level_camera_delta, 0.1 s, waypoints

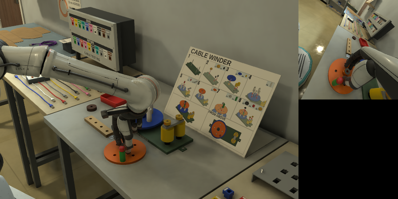R -100 668 989, -1 100 1, -38 -1 93, 36, tips 21 38 176, 34 95 178, 9 95 178, -14 57 93, -30 55 85. Base. Camera 700, -1 45 89, 100 2 0

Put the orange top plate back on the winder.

R500505500500500499499t500502500i500498500m499498500r500500500l500500500 B500500500
